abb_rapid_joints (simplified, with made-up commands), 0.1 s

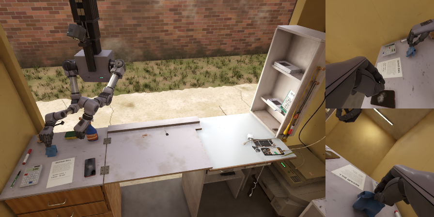R joints 19 -8 92 8 -41 -16, 677 -182 92, 57 11 -82, 80 15 58, 0, tips 14 38 125, 21 51 126, 5 50 127, -12 43 56, -28 40 51. L joints 58 -12 65 13 -92 -29, 701 97 211, 0 0 -100, -75 66 0, 0, tips 14 -43 124, 21 -53 126, 5 -51 125, -12 -41 60, -27 -39 55. Torso joints 560. Base. Camera 1619 662 1086, -82 -3 -57, -4 100 0
T_ROB_R: MoveAbsJ [19.4,-7.8,92.4,8.4,-40.9,-15.8], v10, fine, tool0;
T_ROB_R: g_MoveTo 0.0;
T_ROB_R: Set_thumb [14.2,37.9,125.2];
T_ROB_R: Set_index [20.7,51.2,125.8];
T_ROB_R: Set_middle [5.0,49.6,126.5];
T_ROB_R: Set_ring [-11.8,42.7,55.6];
T_ROB_R: Set_little [-27.8,40.3,50.9];
T_ROB_L: MoveAbsJ [58.1,-11.9,64.9,12.9,-91.7,-28.7], v10, fine, tool0;
T_ROB_L: g_MoveTo 0.0;
T_ROB_L: Set_thumb [14.5,-42.8,123.6];
T_ROB_L: Set_index [20.9,-52.8,125.6];
T_ROB_L: Set_middle [5.0,-50.9,124.9];
T_ROB_L: Set_ring [-11.6,-41.4,59.9];
T_ROB_L: Set_little [-27.4,-38.9,55.0];
Set_torso [559.6];
Set_base [0.0,0.0,0.0];

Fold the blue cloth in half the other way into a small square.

T_ROB_R: MoveAbsJ [16.0,-7.5,96.4,9.2,-41.5,-16.4], v200, fine, tool0;
T_ROB_R: Set_thumb [16.7,59.5,117.3];
T_ROB_R: Set_index [19.7,38.8,120.7];
T_ROB_R: Set_middle [5.0,38.9,120.8];
T_ROB_R: Set_ring [-11.6,42.0,56.4];
T_ROB_R: Set_little [-27.4,39.7,51.4];
T_ROB_L: Set_thumb [14.6,-45.9,122.8];
T_ROB_L: Set_index [20.9,-50.4,124.8];
T_ROB_L: Set_middle [5.0,-51.2,124.8];
T_ROB_L: Set_ring [-11.8,-41.3,60.0];
Set_base [-0.1,0.0,0.0];
